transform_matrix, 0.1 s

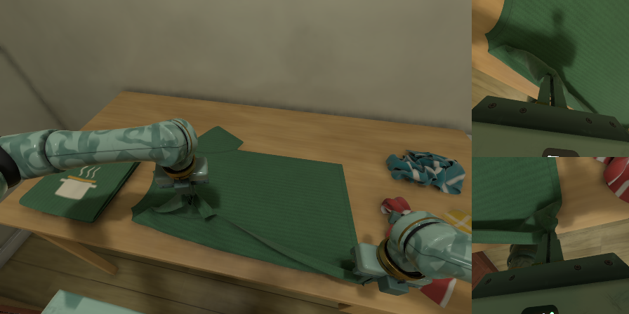R 296 -240 890, 0 0 -100, -1 -100 0, 3. L 398 197 945, 13 6 -99, 34 -94 -1, 4. Base. Head 12 48. Camera 131 16 1409, 66 14 -74, 21 -98 0
right matrix: 1.000 -0.010 0.000 0.296 -0.010 -1.000 0.000 -0.240 0.000 0.000 -1.000 0.890; gripper: 0.003
left matrix: 0.930 0.343 0.129 0.398 0.338 -0.939 0.056 0.197 0.141 -0.009 -0.990 0.945; gripper: 0.004
base: 0.000 0.000 0.000
head: 0.208 0.836

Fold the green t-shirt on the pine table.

right matrix: 1.000 -0.011 -0.001 0.288 -0.011 -1.000 -0.002 -0.240 -0.001 0.002 -1.000 0.889; gripper: 0.000
left matrix: 0.931 0.342 0.130 0.398 0.338 -0.940 0.056 0.197 0.141 -0.009 -0.990 0.945; gripper: 0.005
base: 0.008 0.000 0.000
head: 0.211 0.836
